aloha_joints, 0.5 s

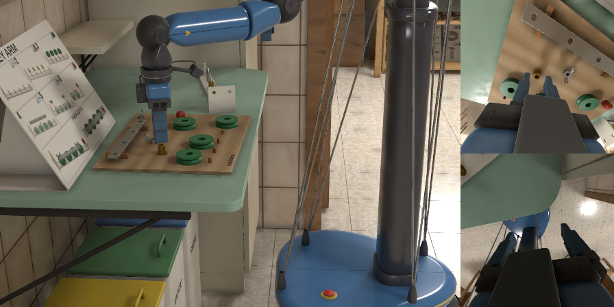R joints -11 -24 134 0 -110 14, 271 -177 130, 0 0 -100, -4 -100 0, 94. L joints 36 23 68 0 -91 -22, 479 504 55, 0 0 -100, 25 -97 0, 31. Torso joints 805. Base. Camera 176 1997 597, 9 -93 -36, -100 -9 -2
[0.626, 0.397, 1.193, -0.001, -1.592, -0.376, 0.33, -0.198, -0.426, 2.335, 0.001, -1.912, 0.238, 1.00, 0.805, 0.000, 0.000, 0.000]

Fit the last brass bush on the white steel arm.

[0.627, 0.412, 1.081, -0.001, -1.494, -0.377, 0.33, -0.199, -0.426, 2.336, 0.001, -1.912, 0.238, 1.00, 0.805, 0.000, 0.000, 0.000]
